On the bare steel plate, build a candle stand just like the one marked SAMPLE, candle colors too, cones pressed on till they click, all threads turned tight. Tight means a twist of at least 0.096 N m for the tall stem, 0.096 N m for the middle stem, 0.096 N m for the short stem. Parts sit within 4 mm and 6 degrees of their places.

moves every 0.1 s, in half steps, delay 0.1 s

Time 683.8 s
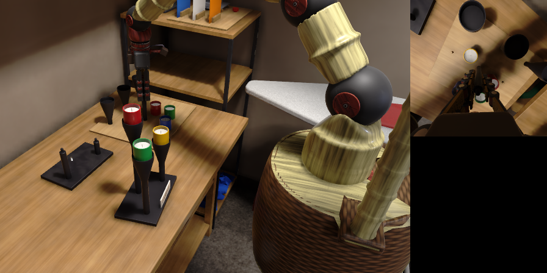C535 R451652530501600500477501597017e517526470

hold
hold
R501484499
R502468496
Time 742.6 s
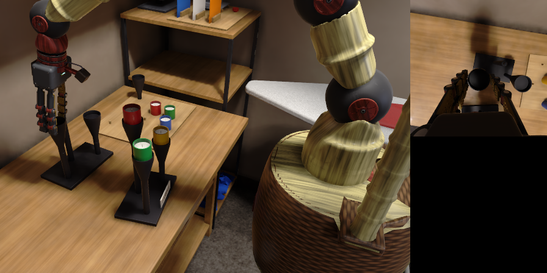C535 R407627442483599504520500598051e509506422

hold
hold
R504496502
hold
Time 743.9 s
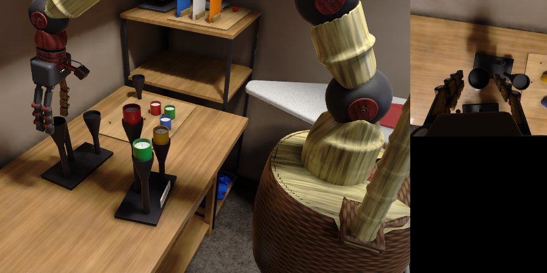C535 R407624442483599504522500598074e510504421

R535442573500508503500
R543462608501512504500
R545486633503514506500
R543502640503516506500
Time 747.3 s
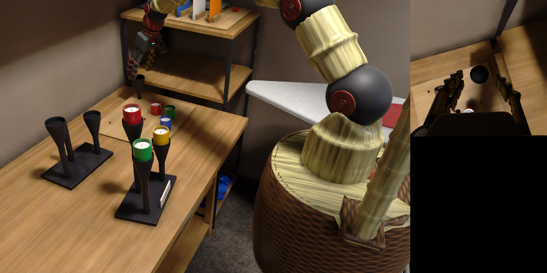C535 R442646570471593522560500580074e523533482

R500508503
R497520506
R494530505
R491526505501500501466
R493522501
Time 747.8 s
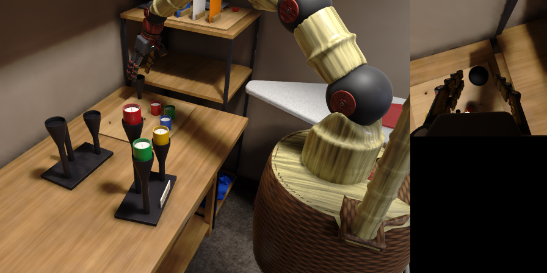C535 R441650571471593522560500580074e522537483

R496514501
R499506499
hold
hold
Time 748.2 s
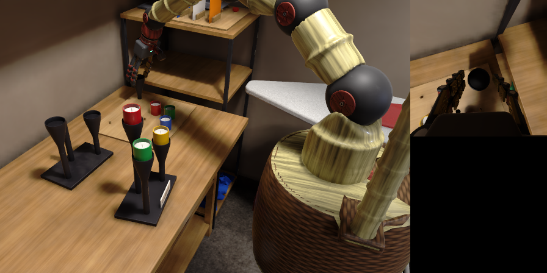C535 R440654572471593522560500580064e521540484

hold
hold
hold
hold
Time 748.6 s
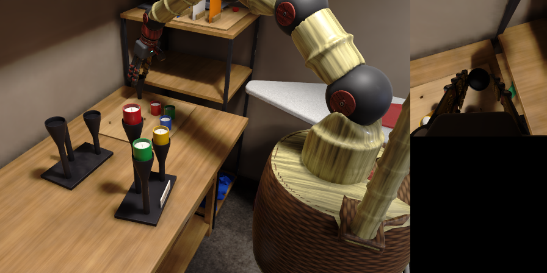C535 R440654572470593522560500580051e521540484

R501482499
R502466496
R496440484500498500500
R490422463
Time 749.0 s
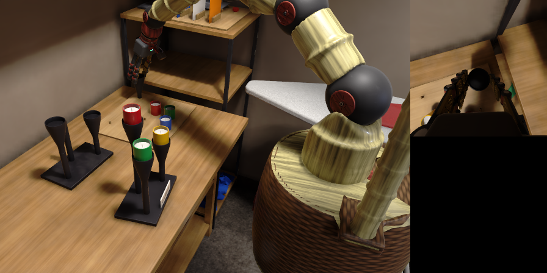C535 R440652572470593522560500580051e521539484

R479414427500496500500
R470418397500494500500
R464426378500490500500
R461432373499490499500
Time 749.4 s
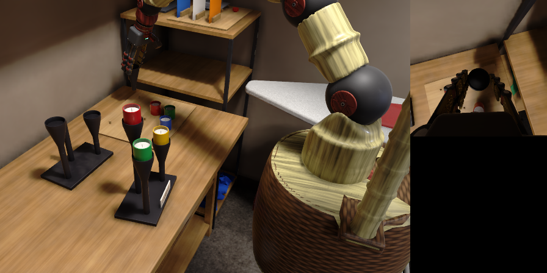C535 R436637560469593522558500582051e522525475

R460438371499490499500
R460442368499490499500
R460446368497488500500
R460446365497488500500
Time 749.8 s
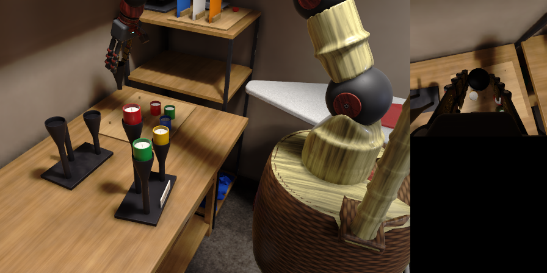C535 R427625535468593520552499585051e522512460

R460448365497488500500
R458450364499486499500
R458452364499486499500
R457456363499486499500
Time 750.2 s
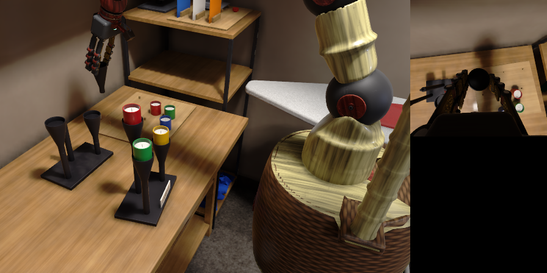C535 R418615509467593517545500589051e522503446

R457458363499486501500
R458462364499486501500
R464470376499488501500
R469478393499488499500
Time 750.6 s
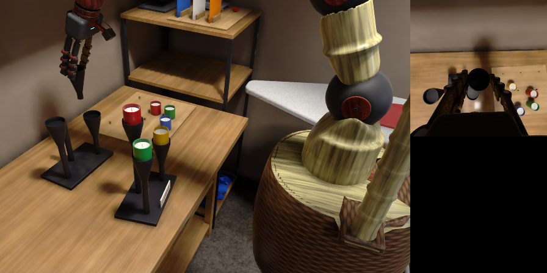C535 R409607482465593514536500593051e522498434

R476492421497490500500
R482502446499494501500
R493510471499496501500
R498508486
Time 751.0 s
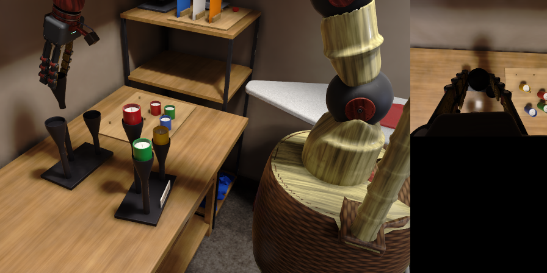C535 R403606463465593511530500595051e519497427

hold
hold
R504496502
hold
hold
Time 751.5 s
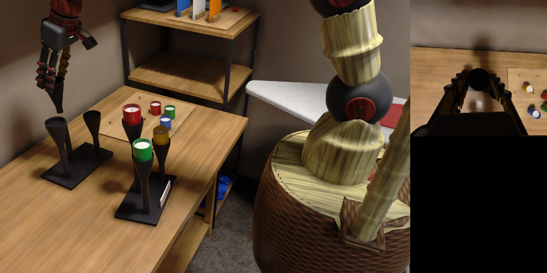C535 R403607462465593511529500596051e519497427

hold
hold
R504496504
R505496506
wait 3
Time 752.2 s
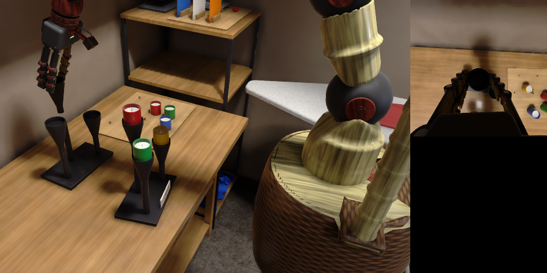C535 R403607463465593511529500596051e519497427

R504504502
R504510502
R504516502
R503516503
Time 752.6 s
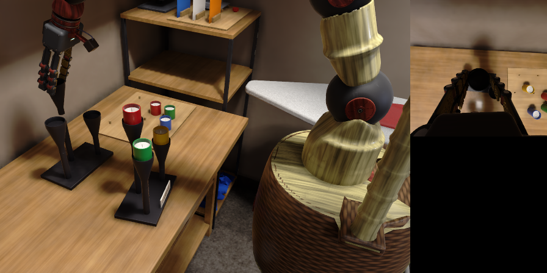C535 R403609463465593511529500596051e519498427

R503516503
R504516502
R503514500
R503514500
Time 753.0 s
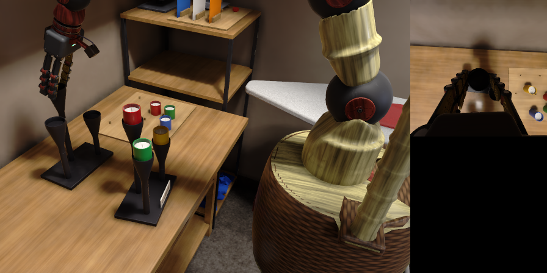C535 R403613463465593511529500596051e518499427

R503510500
R504506502
hold
hold
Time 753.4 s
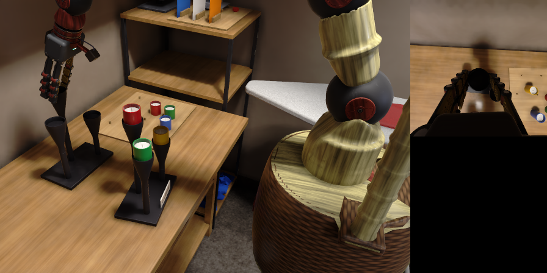C535 R403615463464593511529500596051e517500428

R504510502
R506516500
R507524499
R507530499
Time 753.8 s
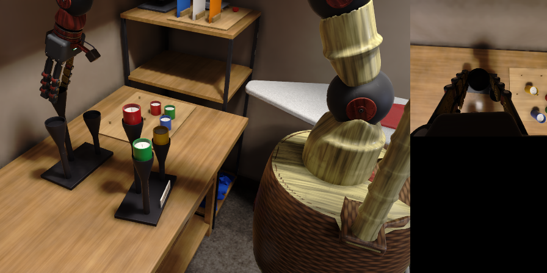C535 R403615463464593511529500596051e517500428

R508532500
R508532500
R508532500
hold
hold
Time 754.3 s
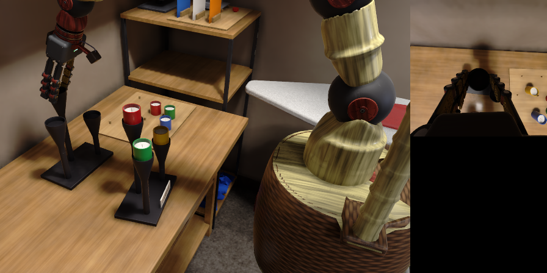C535 R403615463463592511530500596051e516501428

R506518500
R504506502499502496500
R504498502
R504492502499504496500
R504490502
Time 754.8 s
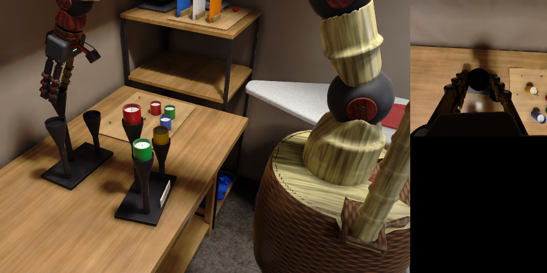C535 R403615463464593511530500596051e517501428

hold
hold
R504492502500504500523
Re489498502
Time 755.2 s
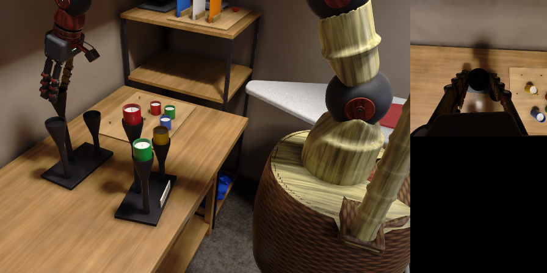C535 R403615463465593511530500595051e517500428

hold
R504492502
R503498500500502500500
hold
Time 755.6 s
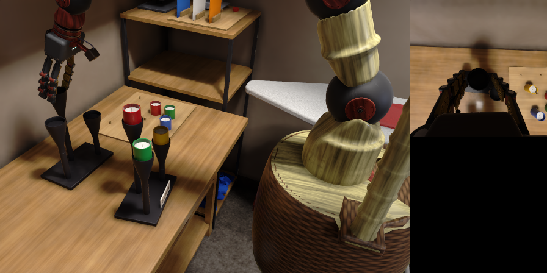C535 R403614463465593511531500595068e517499428

R503498500
hold
hold
hold
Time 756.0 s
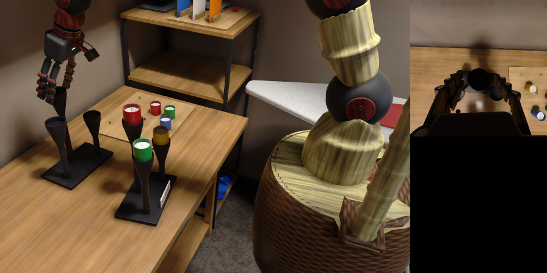C535 R403614463465593512531500595074e517499427

R507486502
R514472501
R527448502499500499500
R539436510497500497488
R551444537497502494500
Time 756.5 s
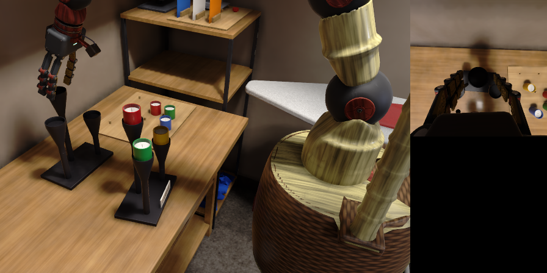C535 R405610463465593511531500595074e520497427

R561468566496502487500
R567504593494504481500
R565530611494504479500
R562554617494504479500
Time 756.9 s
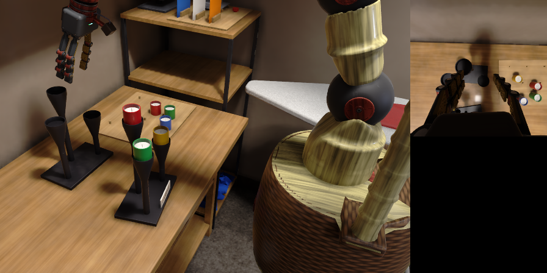C535 R416603473472595509533500595068e525493431

R559562614494504481500
R557572608495504483500
R553580604495504483500
R547590598495504483500
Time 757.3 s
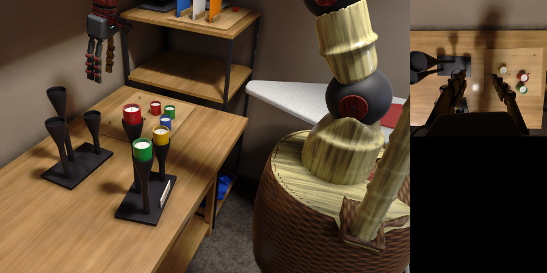C535 R428615496485599505535501594062e521501444

R543598591496504484500
R538606579498504486500
R531610566498502489500
R522606548499502493500
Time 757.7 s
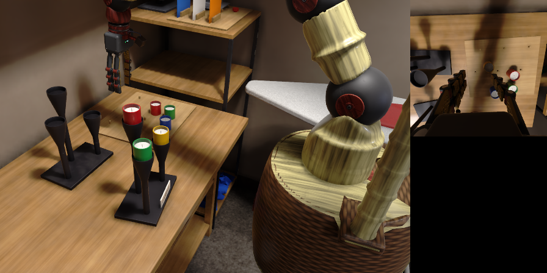C535 R437635514496600500537501593062e515516459

R516594532
R509570513501500499500
R506550503
R501530499503500500500
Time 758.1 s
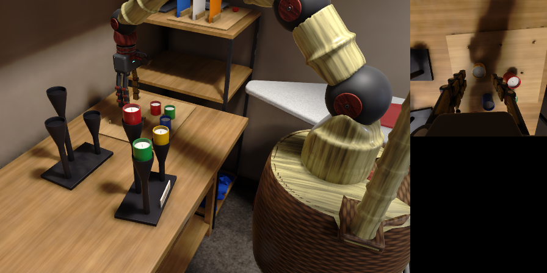C535 R441655522500600498538501592062e511529467

R501520499
hold
hold
hold
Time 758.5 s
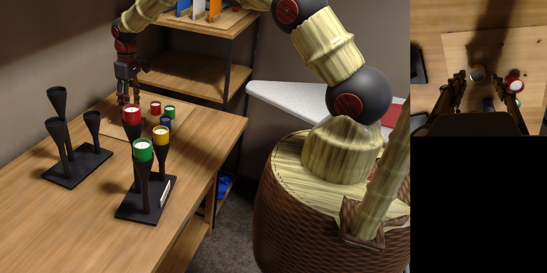C535 R441660523501600499538500592062e510532467

hold
hold
R500496494
R500496492
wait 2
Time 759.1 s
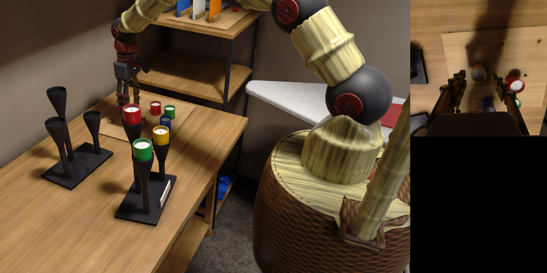C535 R440660522500600500538500592062e510532467

hold
R501510499
R501524499
R503536497
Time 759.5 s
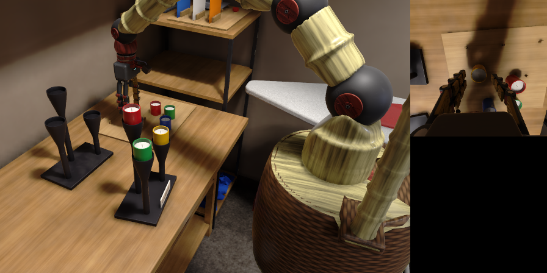C535 R440661522500600500538500592062e510532467

R501534499500500500471
R503528497
R501518499
hold
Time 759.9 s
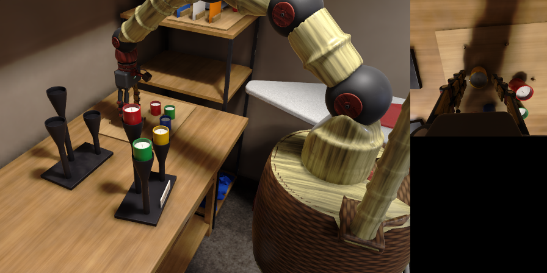C535 R440668522501600499538500592062e508537468

hold
R500496497
hold
hold
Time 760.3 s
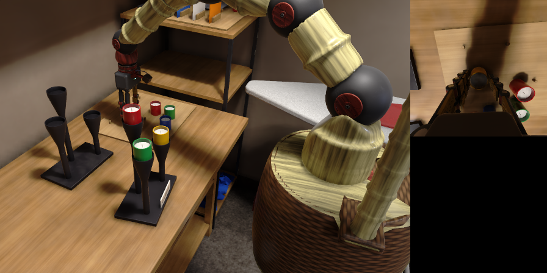C535 R440669522501600499538500592043e508538469

hold
hold
R502484496
R500470494
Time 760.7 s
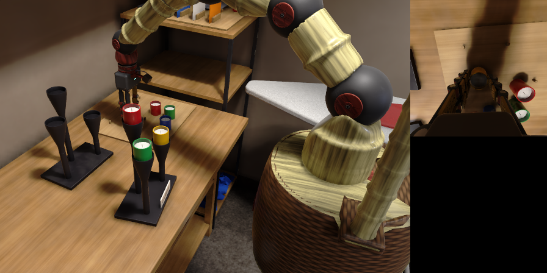C535 R440669522501600499538500592042e508538469

R495442483501496501500
R490422468500492500500
R481400447500488500500
R476392430499484499500
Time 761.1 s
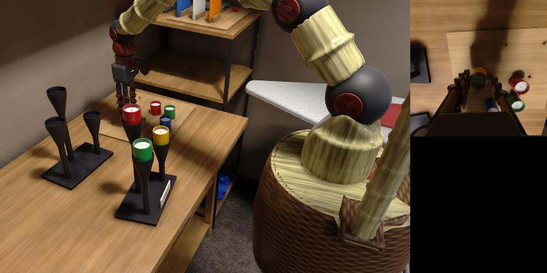C535 R439658518500600500535500594042e509531465

R469388417500480500500
R467390411499478499500
R467396405499478499500
R464402402499476499500
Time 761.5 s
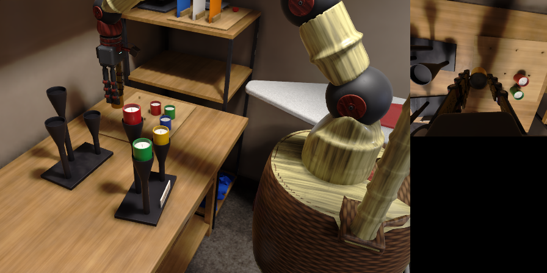C535 R432637502500600500522500598042e511517454

R463410398499476499500
R463418398497474500500
R467446405497476500500
R472476420499480501500
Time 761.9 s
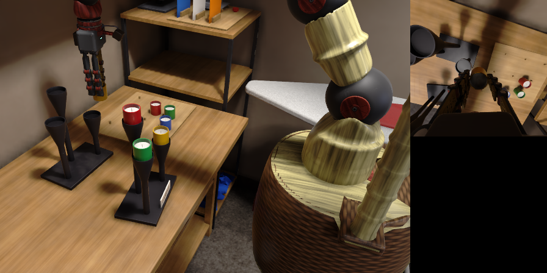C535 R424620483500600500505500600042e512508443

R482508446500488500500
R490524471500492500500
R499528490
R501518499
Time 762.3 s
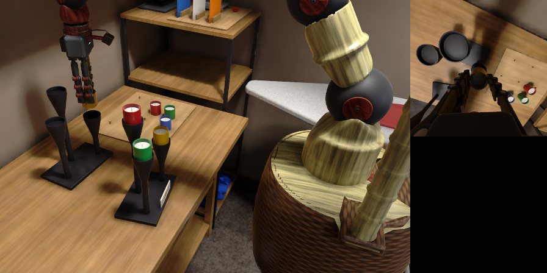C535 R420623473501600500497500600042e510508437

R503506500499500501500
hold
hold
hold
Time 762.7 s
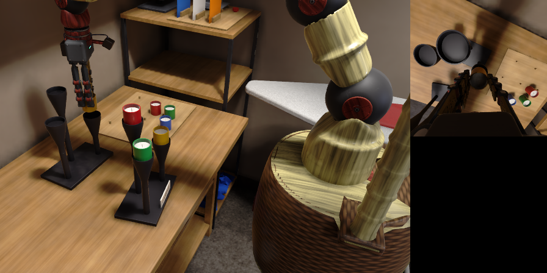C535 R420624473500600500496500600042e509509437

hold
R504496502
R504496504
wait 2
R504498502
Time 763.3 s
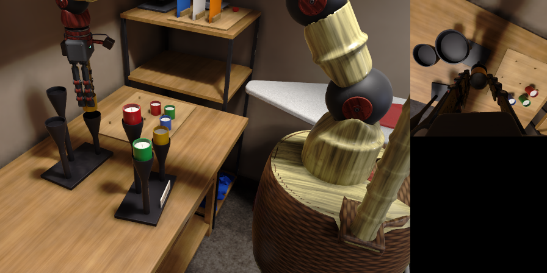C535 R420624473500600500496500600042e509509438

hold
hold
R503502500
R506508500
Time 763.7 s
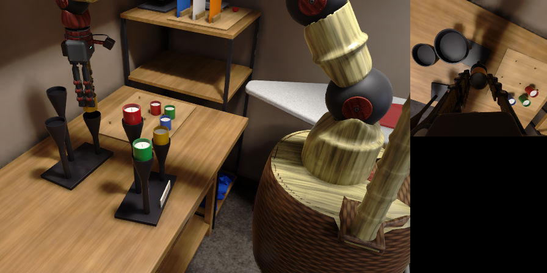C535 R420625473500600500496500600042e509509438

R506514500
R503516500
R503516500
R503516500
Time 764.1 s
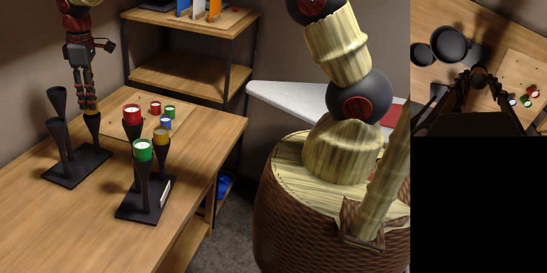C535 R421628473501600500496500600042e508510438

R503514500
R503512500
R503508500
R503506500
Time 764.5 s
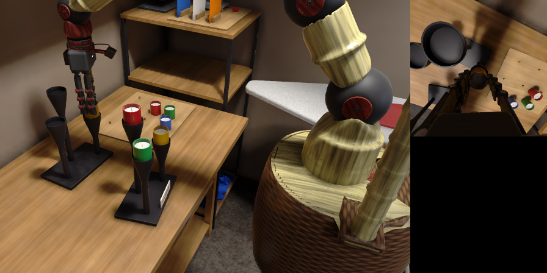C535 R421632473501600499496501600042e507512438

hold
hold
hold
R503498500500500500520
hold
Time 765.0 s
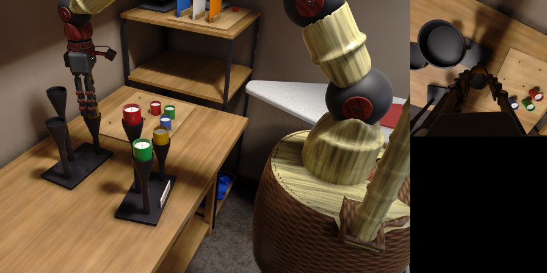C535 R421633473501600500496500600042e507512438

hold
hold
hold
hold
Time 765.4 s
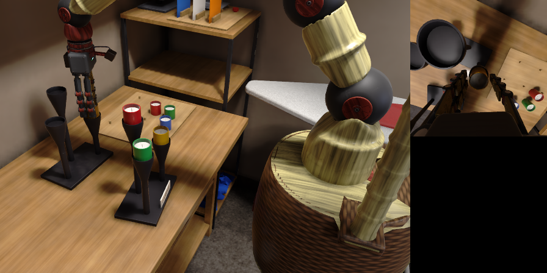C535 R421633473501600500496500600059e507512438

hold
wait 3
R501484501
R504470502
R507446507501502501500
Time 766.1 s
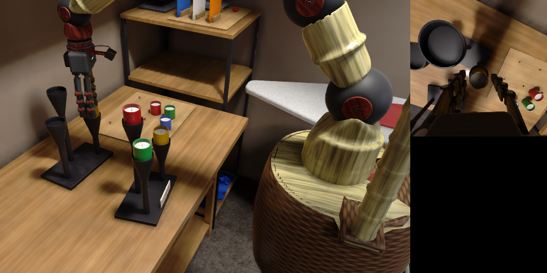C535 R421632473501600500496500600062e507512438

R516432515500506503500
R533436535500514503500
R553458557498524504500
R573492579500534506500
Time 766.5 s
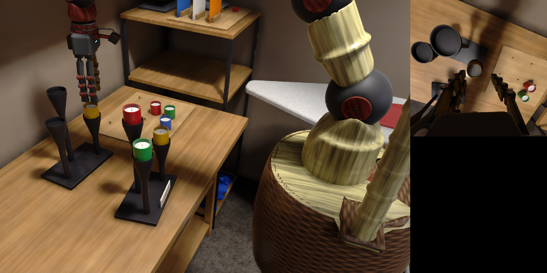C535 R425620478499600500503500600062e512506438

R584516594501540507500
R590536600501542507500
R588544598503542506500
R587552594503540506500
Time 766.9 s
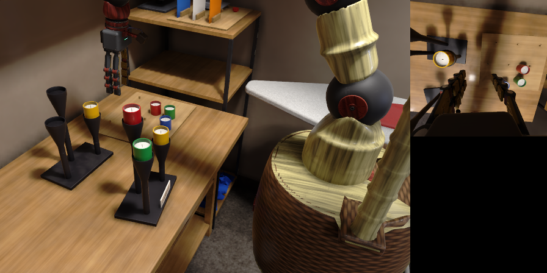C535 R441625496494600501530501595062e522502445

R584556591505540506500
R583560592505540506500
R582564591505540506500
R580568589505538506500
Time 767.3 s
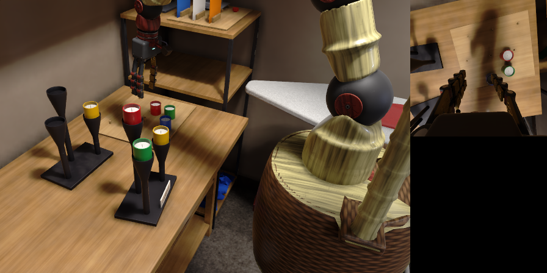C535 R460638516490599506558501582062e530504457

R576572582506536503500
R564566572506532503500
R549558558506526503500
R534548539504518502500
